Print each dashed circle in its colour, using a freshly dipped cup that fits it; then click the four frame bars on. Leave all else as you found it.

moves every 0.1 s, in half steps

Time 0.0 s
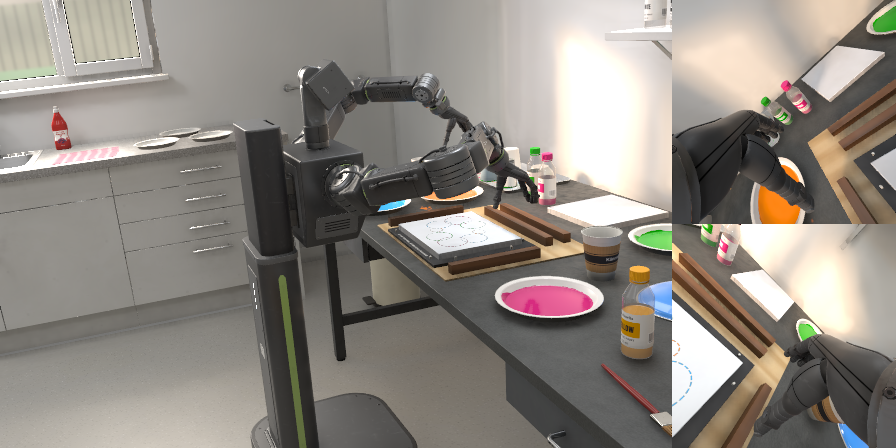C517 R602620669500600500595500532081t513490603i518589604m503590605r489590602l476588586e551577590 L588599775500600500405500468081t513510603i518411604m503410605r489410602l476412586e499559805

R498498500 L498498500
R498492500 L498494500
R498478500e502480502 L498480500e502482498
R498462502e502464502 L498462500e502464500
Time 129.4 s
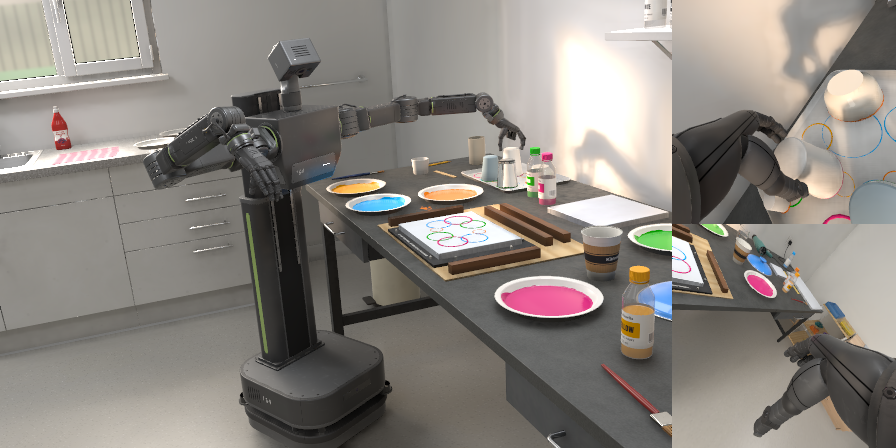C517 R449595651500600500572500430081t513490603i518589604m503590605r489590602l476588586e376584704 L655629885500600500400499507068t512501604i520420605m505420606r491465548l482465544e558585889

L467452452500526500500r500501505l501502505
L453472429500534500500r500500503l500500503
L443490413500542500500t501500500r500500502l500500502
L437498408500544500500r500500502l500500501
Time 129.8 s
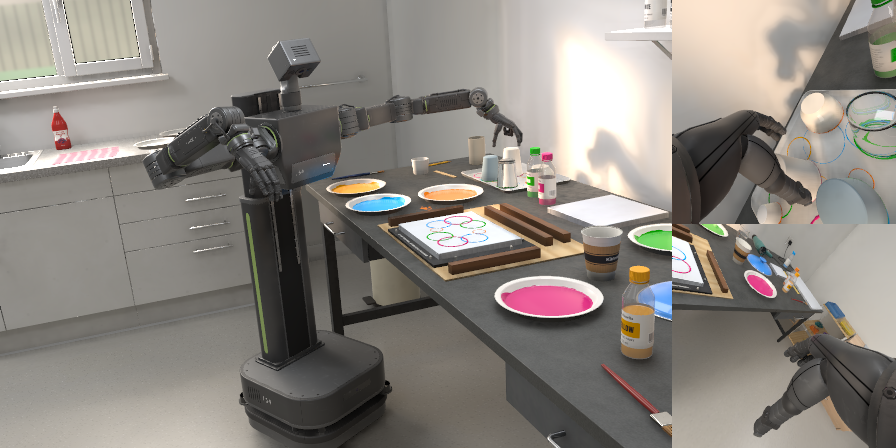C517 R449595651500600500572500430081t513490603i518589604m503590605r489590602l476588586e376584704 L647624873500600501404500527076t512505604i520417605m505417605r492466552l482466548e553586894

L437502408499546502500l500500501
L437504408499548502500r500500502l500500501
L439504407497548500500r500500502
L439504407497548500500
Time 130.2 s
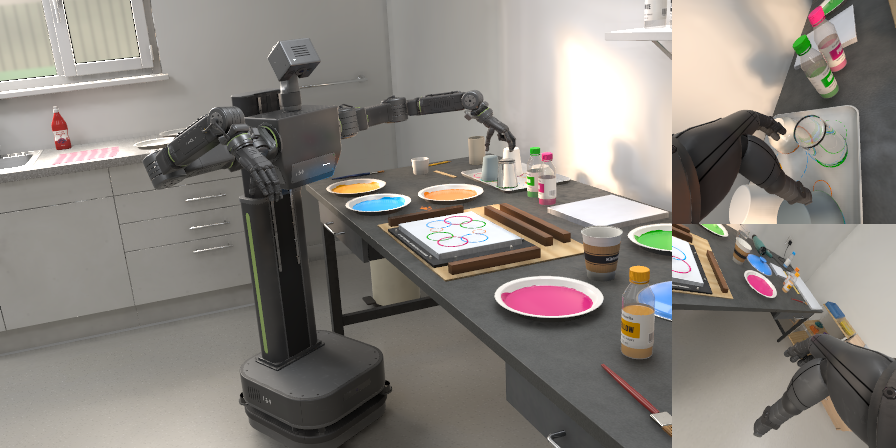C517 R449595651500600500572500430081t513490603i518589604m503590605r489590602l476588586e376584704 L636625857501600501415500553075t513505604i520417605m505417605r492466555l481466549e549586897

L440504410497546503500l501500501e496506502
L440506410497546503500e502508494
L440506410499548502500
L441506409499548502500l500501500
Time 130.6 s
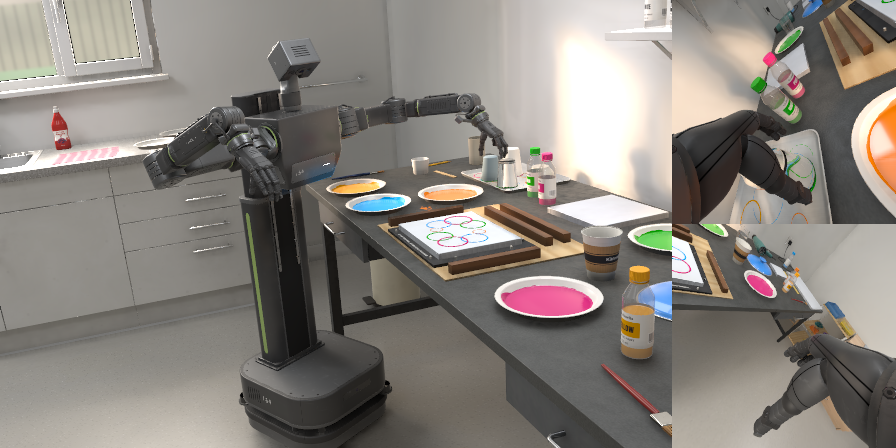C517 R449595651500600500572500430081t513490603i518589604m503590605r489590602l476588586e376584704 L626626841500600501434500575075t513505604i520417605m505417605r492466555l482466550e549587898

L440508410499548502500
L440508410499548502500l500501501
L440510410499548502500
L440510410499546502500
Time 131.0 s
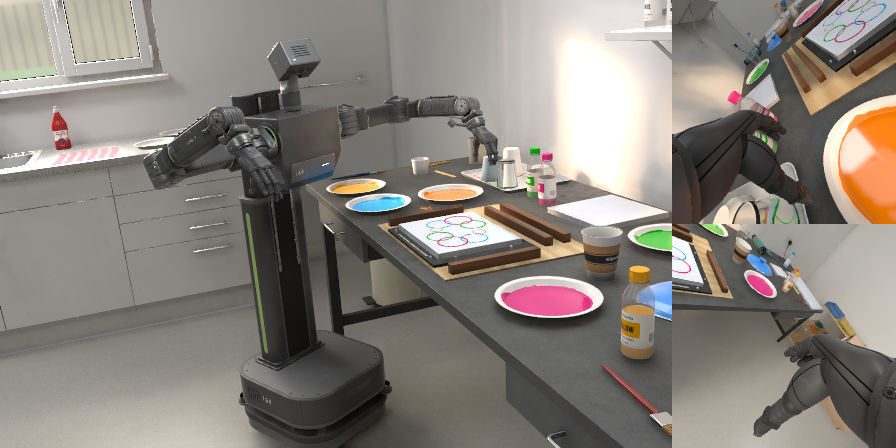C517 R449595651500600500572500430081t513490603i518589604m503590605r489590602l476588586e376584704 L616627825500600501457499591075t513505604i520417605m505417605r492466555l482467550e551587895

L441510409499546502500
L441510409499546502500
L440510410499548502500
L440508410499546502500
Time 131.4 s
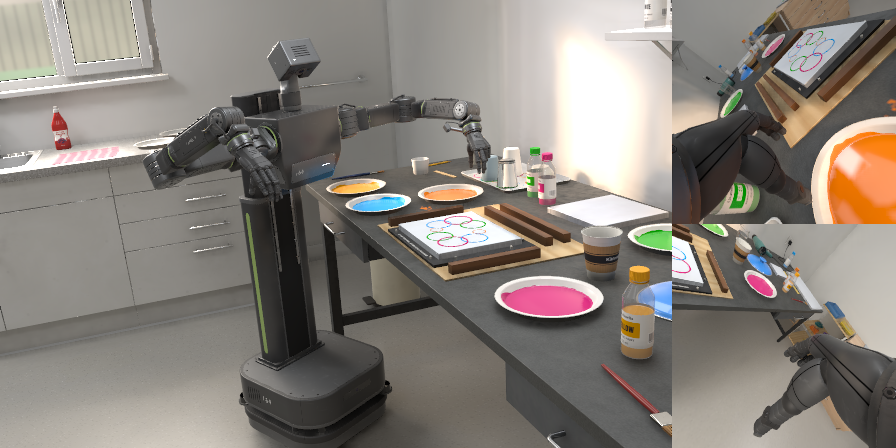C517 R449595651500600500572500430081t513490603i518589604m503590605r489590602l476588586e376584704 L606629809500600501485499599075t513505604i520417605m505417605r492466555l482467550e557585890

L440508410499546502500
L441508411500546500500
L441508411498546499500
Re501500498 L441508411497546500500e541488435
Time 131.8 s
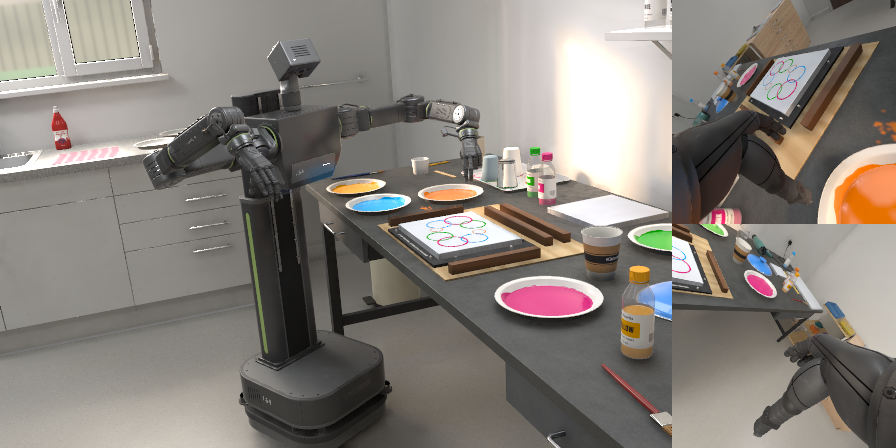C517 R449595651500600500572500430081t513490603i518589604m503590605r489590602l476588586e376584704 L595631793501600501513499599075t513505604i520417605m505417605r492466555l482467550e564585881

L441508411499546502500
L443508413500546500500
L440508413500546500500
L440508413499546502500
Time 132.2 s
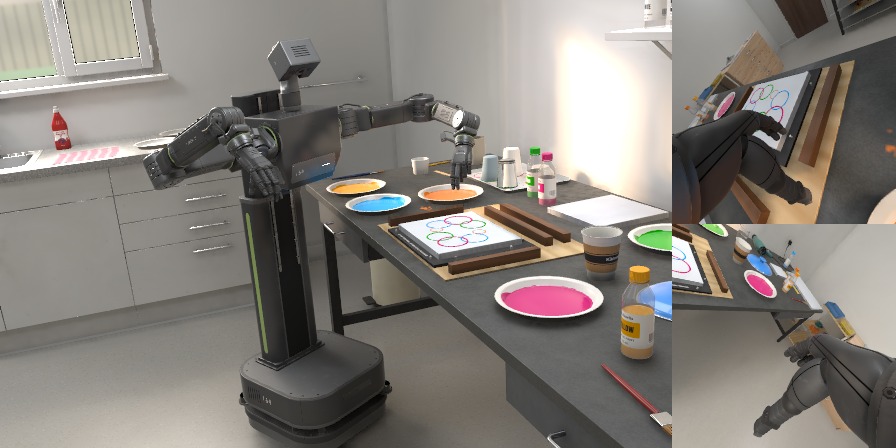C517 R448595651500600500572500430081t513490603i518589604m503590605r489590602l476588586e376584704 L585632777500600501541499591075t513505604i520417605m505417605r492466555l482467550e571583868

L441510411499546502500
L443510413497546500500
L446518421498542499500e520504405
L453526432498536499500e514506415
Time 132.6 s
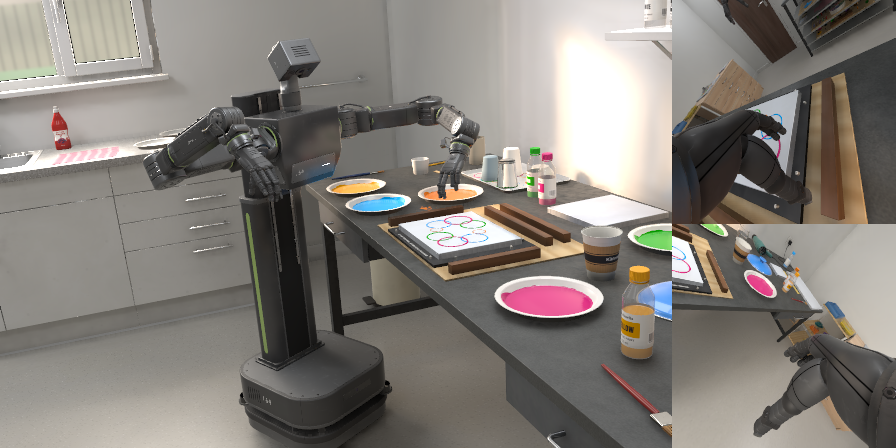C517 R448595651500600500572500430081t513490603i518589604m503590605r489590602l476588586e376584704 L575635762500600501564499577075t513505604i520417605m505417605r492466555l482467550e576583851

L466534453500526500500e507510438
L482536475e504514461
L494526492
hold
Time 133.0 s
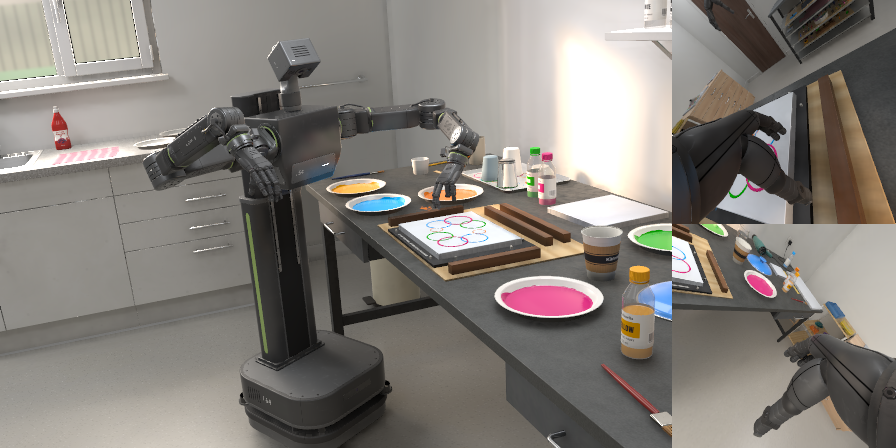C517 R448595651500600500572500430081t513490603i518589604m503590605r489590602l476588586e376585704 L572641757500600501570499571075t513505604i520417605m505417605r492466555l482467550e577585843

hold
hold
hold
B501496505
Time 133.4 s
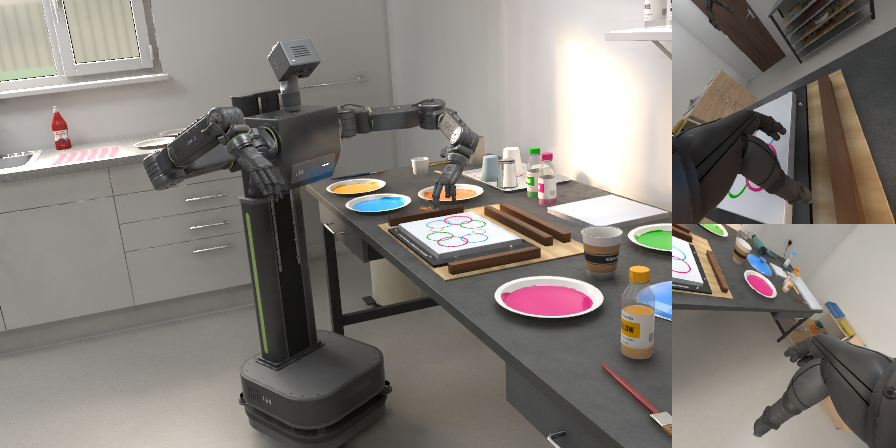C517 R449595651500600500572500430081t513490603i518589604m503590605r489590602l476588586e376585704 L572641757500600501570499571075t513505604i520417605m505417605r492466555l482467550e577585843

B503489513
B505481522
B507474531
B509466540
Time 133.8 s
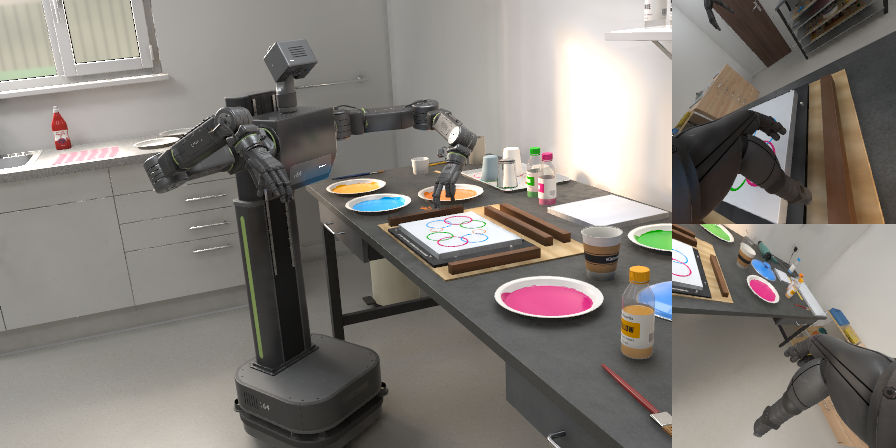C517 R457595643500600500577500436081t513490603i518589604m503590605r489590602l476588586e379584693 L572641758500600500564500577075t513505604i520417605m505417605r492466555l482467550e571585844

B512460547
B514454554
B516449561
B517444567
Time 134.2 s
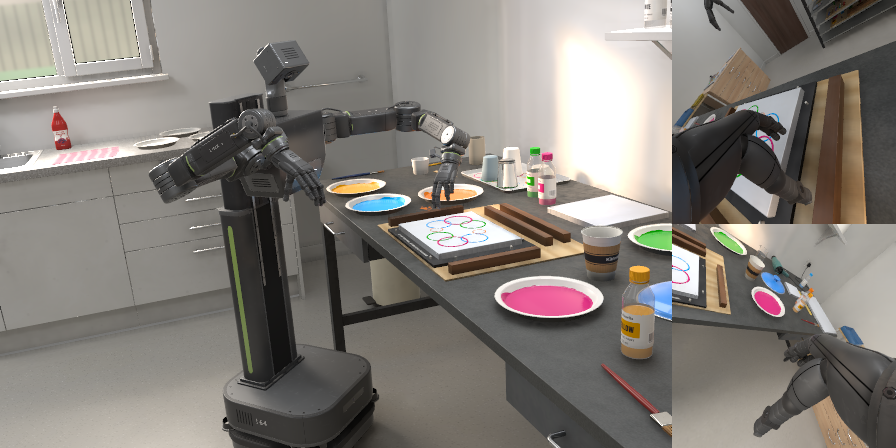C517 R476595627500600500587500450081t513490603i518589604m503590605r489590602l476588586e391584665 L570641760500600500550500587075t513505604i520417605m505417605r492466555l482467550e555585844

L497500500 B518441571
B520438575
B521436578
B521434579
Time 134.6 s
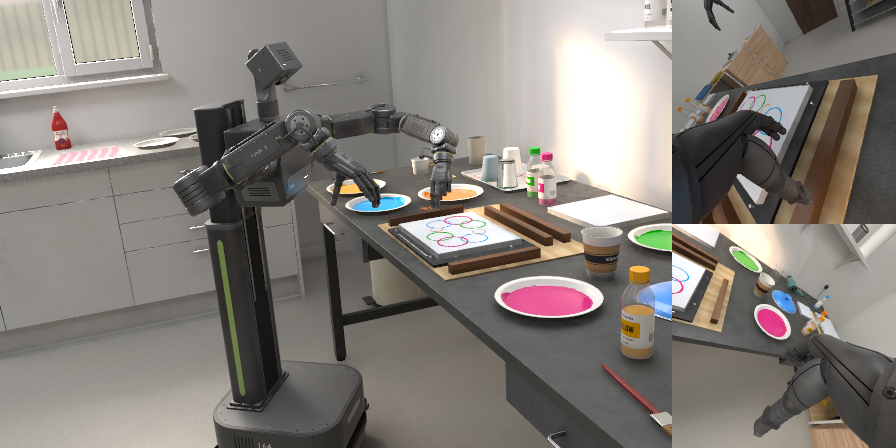C517 R506595611500600500596500472081t513490603i518589604m503590605r489590602l476588586e414584629 L567641762500600501529499596075t513505604i520417605m505417605r492466555l482467550e534585841

B521433579
B522434579
B521436577
B520438574
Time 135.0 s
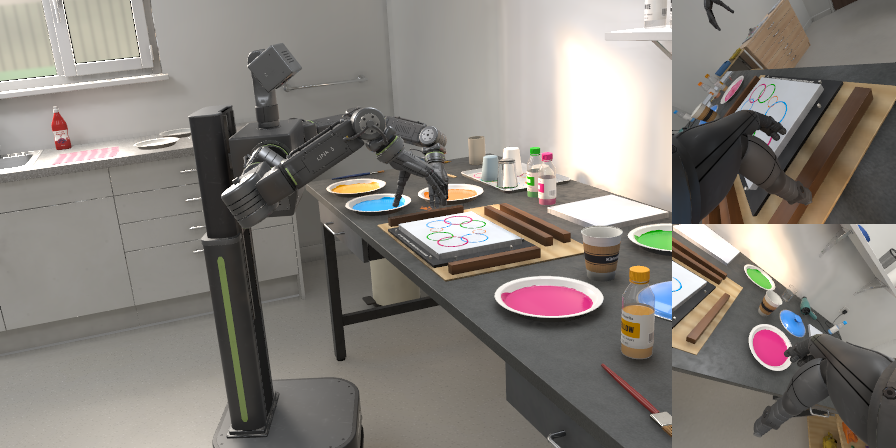C517 R541595602500600500600500495081t513490603i518589604m503590605r489590602l476588586e447584598 L564641763500600501506499600075t513505604i520417605m505417605r492466555l482467550e513585833

B519441571
B517445567
B515450560
B513455553
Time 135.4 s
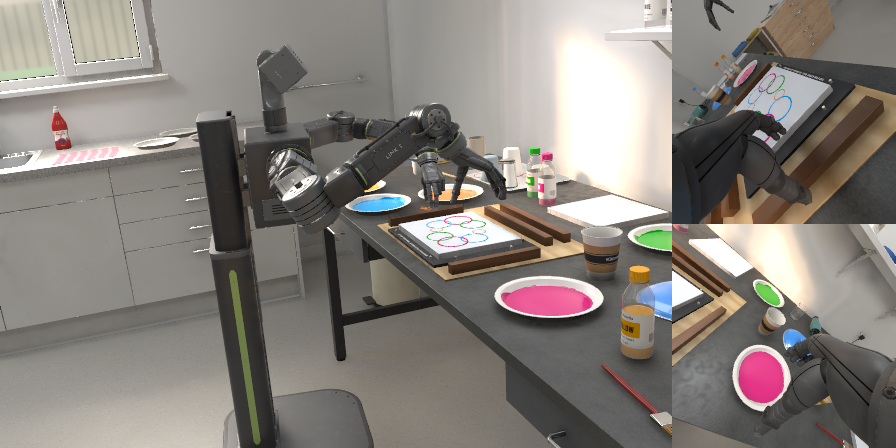C517 R569595602500600500599500515081t513490603i518589604m503590605r489590602l476588586e480584579 L561641764500600501486499599075t513505604i520417605m505417605r492466555l482467550e497585822

B512461546
B509468539
B507475531
B505482522
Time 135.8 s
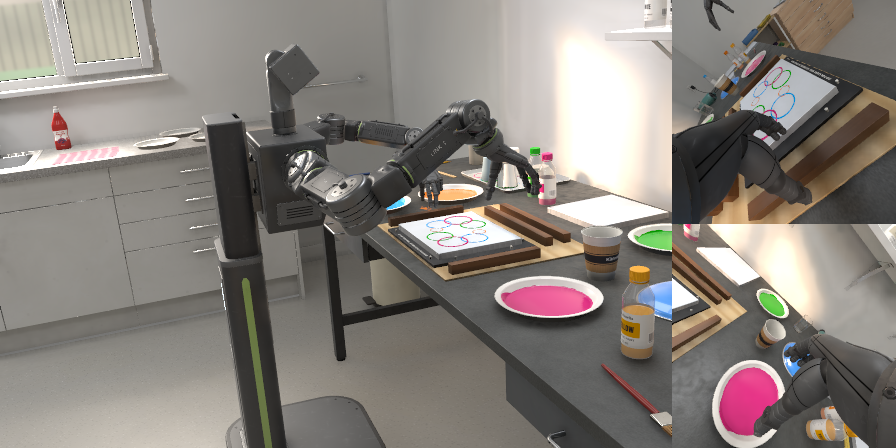C517 R586595604500600500597500526081t513490603i518589604m503590605r489590602l476588586e501584570 L559641764500600501475499597075t513505604i520417605m505417605r492466555l482467550e488585814

B503490512
hold
hold
L491500507t500498500i500503500m500501500
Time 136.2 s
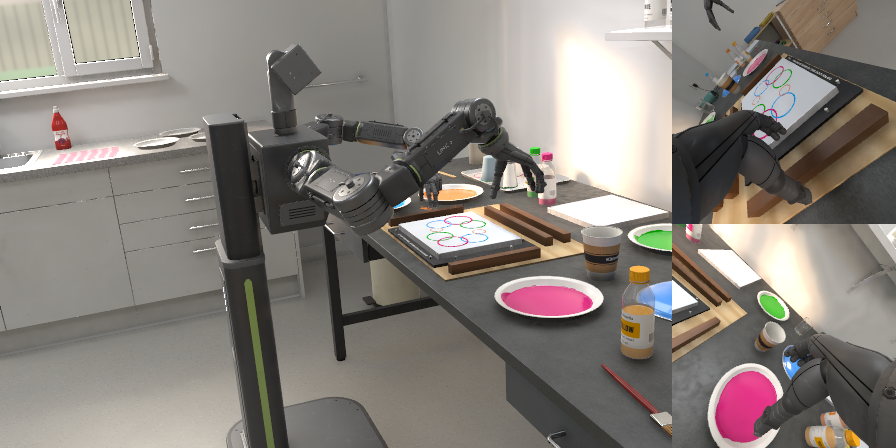C517 R587595605500600500596500527081t513490603i518589604m503590605r489590602l476588586e505585569 L559641765500600500474500597075t513505604i520417605m505417605r492466555l482467550e487585812

L486504510498498498500t500492500i500508500m500507500
L486514510t500487500i500513500m500512500
L488524508t500488500i500513500m500512500
L491524507t500488500i500511500m500512500
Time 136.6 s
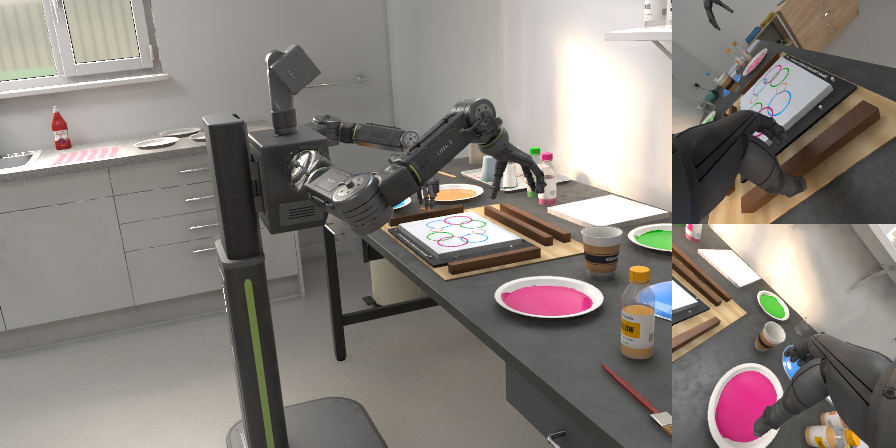C517 R587595605500600500596500527081t513490603i518589604m503590605r489590602l476588586e505585569 L557644766501600500473500596049t513492605i520431605m505429605r492466555l482467550e484586813

L495518505t500495500i500505500m500505500
L498508502t500496500i500503500m500505500
Lt500499500m500502500
Lt500493499i500504500m500505499r500500499l500500499
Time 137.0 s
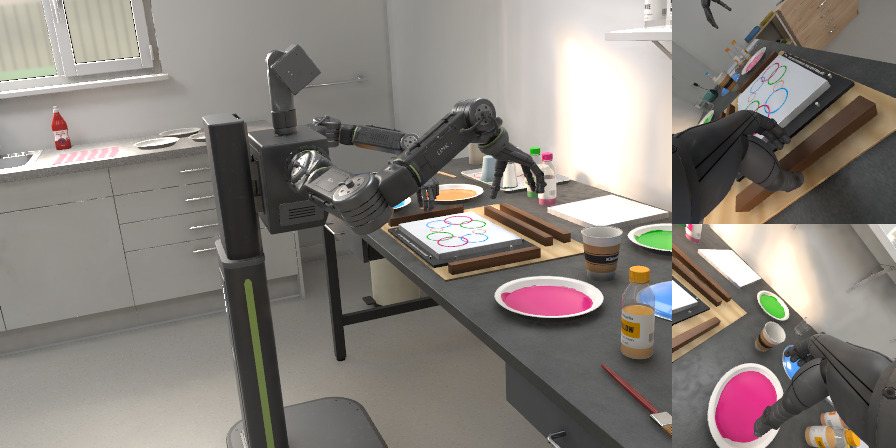C517 R588595605500600500596500527081t513490603i518589604m503590605r489590602l476588586e505585569 L557645766501600500473500596039t513487605i520435605m505435605r492466555l482467550e484588813

Lt500499500i500501500m500501500r500500501
Lt500493499i500504500m500504499r500500499
Lt500502500i500499500m500499500r500500501
hold
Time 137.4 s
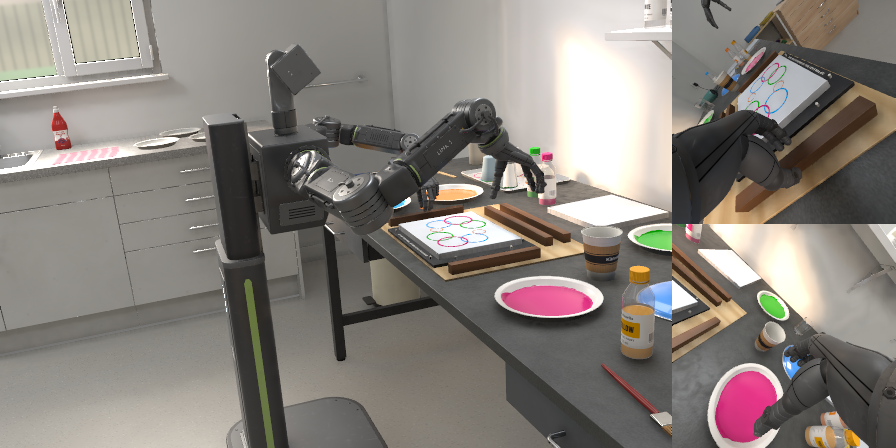C517 R588595605500600500596500527081t513490603i518589604m503590605r489590602l476588586e505585569 L557645766501600500473500596033t513483604i520438605m505437605r492466555l482467550e484588813

Lt500499500i500503500m500502500l501500501
L503500496t500496500i500505500m500504500
L507502495500502502500m500504500
L505510495t500496500i500505500m500504500
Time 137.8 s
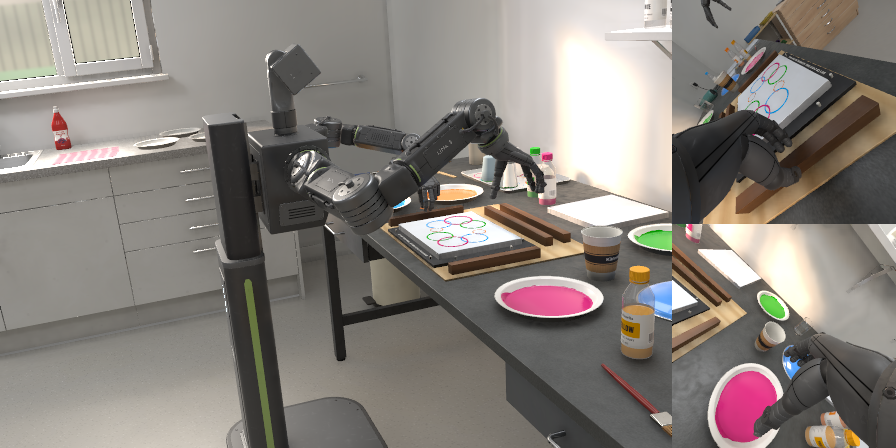C517 R587595605500600500596500527081t513490603i518589604m503590605r489590602l476588586e505585569 L558646766500600500474500596027t513481604i520442605m505441605r492466556l483468550e485588813

L503520496i500505500m500504500
L498526500t500497500i500505500m500504500
L498522502t500497500i500505500m500504500
L498514502t500497500i500501500m500504500
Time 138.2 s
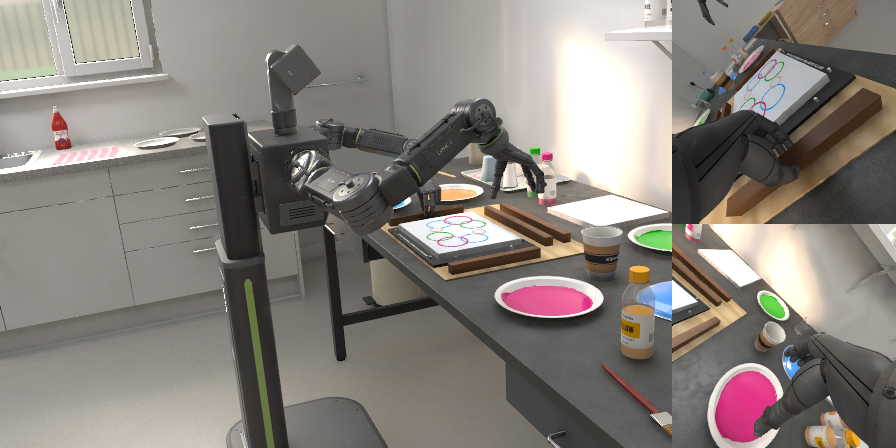C517 R588595605500600500596500527081t513490603i518589604m503590605r489590602l476588586e505585569 L558650766499600500474500597020t513478604i520446606m505445605r492466556l483468550e486589812

L498508500t500501500m500504500
Lt500499500i500502499m501500500
Lt500494499i499505499m500501499r500500499l500500499
Lt501488497i499506498m500503498r500500497l500500498
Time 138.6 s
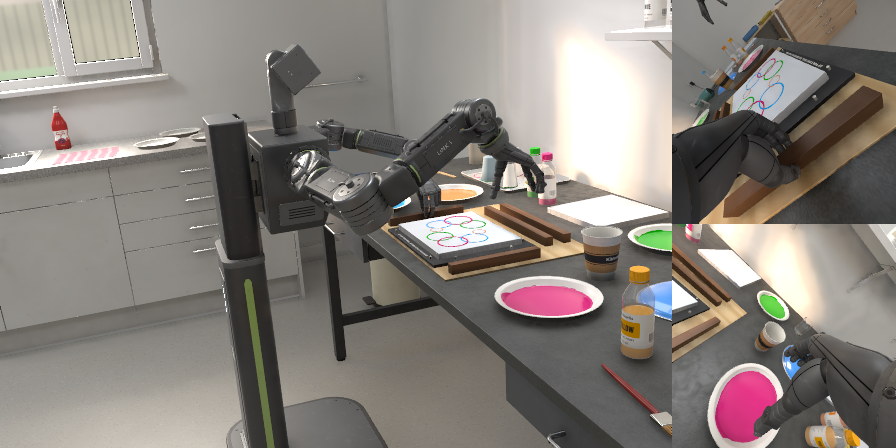C517 R588595605500600500596500527081t513490603i518589604m503590605r489590602l476588586e505585569 L558650765500600500474500597019t513479604i520447605m505446605r492466556l482467550e487590812

L498498502t501487496i499506498m499504498
L498488502t501488497i499506498l501500498
L498476502i499507498m500505498r500500498l501500498
L498460498r500500498
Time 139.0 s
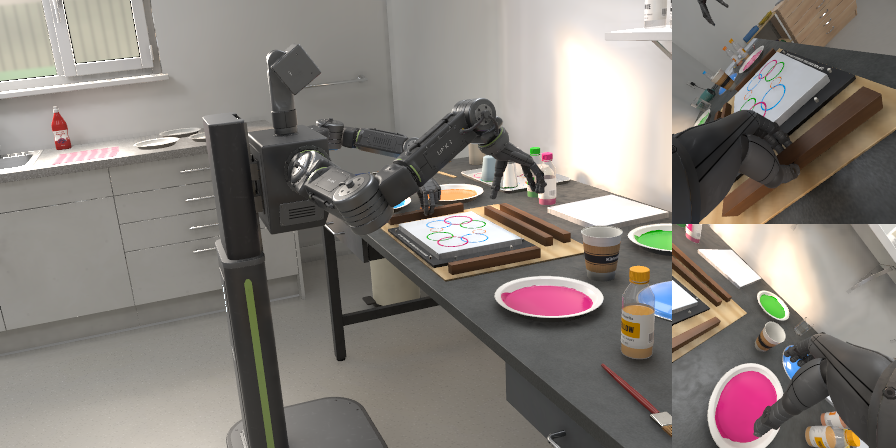C517 R588595605500600500596500527081t513490603i518589604m503590605r489590602l476588586e505585569 L558648766500600500474500597018t513477604i520447605m505447605r492466553l483467547e486589812

L499454492r500500498l500500498e502476500
L504462476
L509476459r500500498l500500498
L514488443
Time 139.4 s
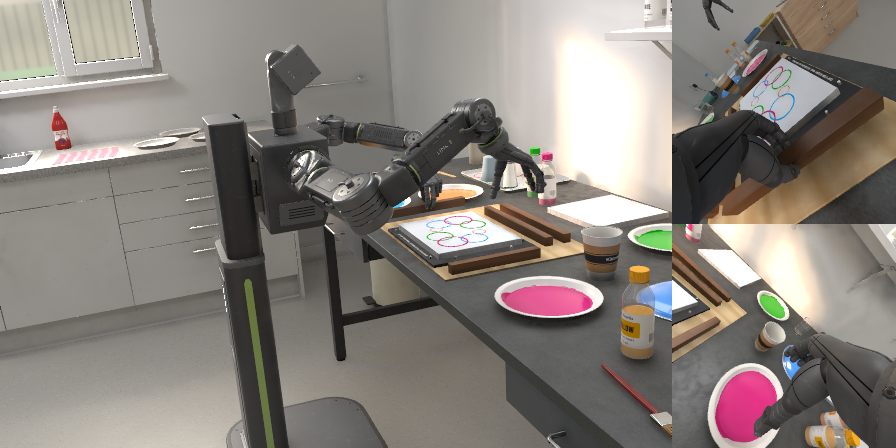C517 R587595605500600500596500527081t513490603i518589604m503590605r489590602l476588586e505585569 L559642761500600500474500597018t513478604i520448605m506447604r492466550l482467545e488586812

L515496436
L513502449m499504499r500499498l500499499
L508508467
L503506484
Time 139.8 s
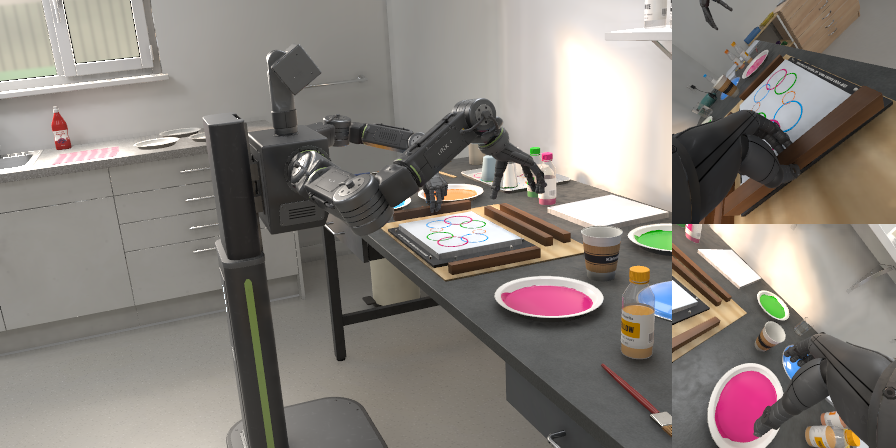C517 R588595604500600500596500527081t513490603i518589604m503590605r489590602l476588586e505585569 L562643752499600500474500597018t513477604i520447605m505447605r492466548l482466544e493586809

hold
Lt502488497r500499499l500499499
hold
hold
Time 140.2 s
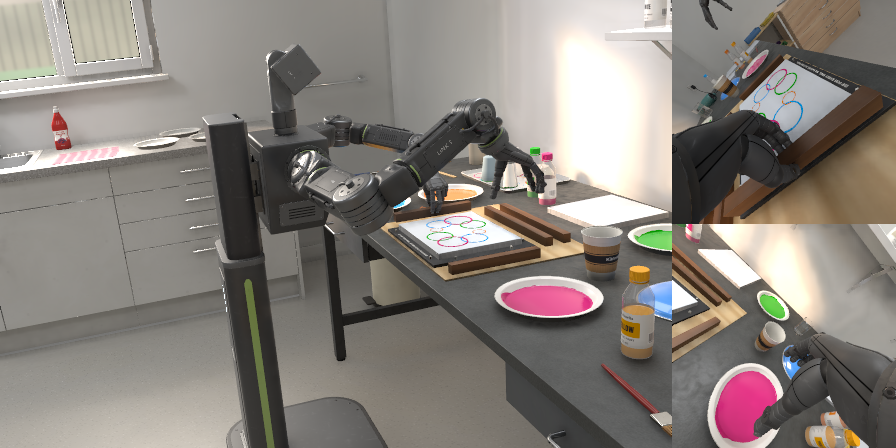C517 R588595605500600500596500527081t513490603i518589604m503590605r489590602l476588586e505585569 L562643752500600500474500597018t513477604i520447605m505447605r492465548l482466543e493587808

L499500496500498498500
L499502492r499499499l500499500
L497508491502498498500
L499512496
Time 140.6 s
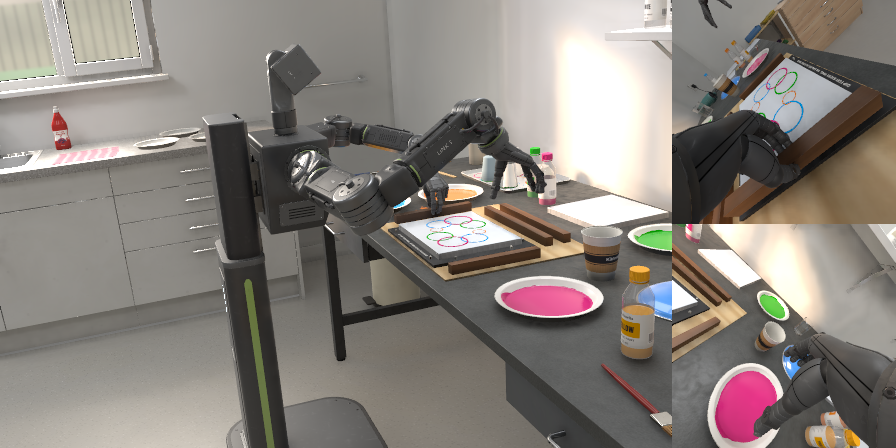C517 R588595605500600500596500527081t513490603i518589604m503590605r489590602l476588586e505585569 L562644751500600500473500596018t513477604i520447605m505447605r491464547l482465543e494587808

L498514498
L498514500
hold
L498504502
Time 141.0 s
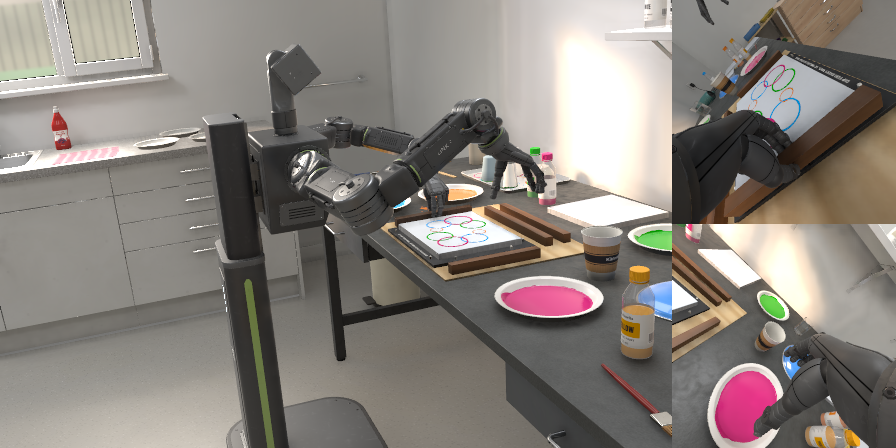C517 R588595605500600500596500527081t513490603i518589604m503590605r489590602l476588586e505585569 L562646751500600501473499596018t513477604i520447605m505447605r491464547l482464543e494588808

L498502502
hold
hold
Lt501494499i500504499m500502499
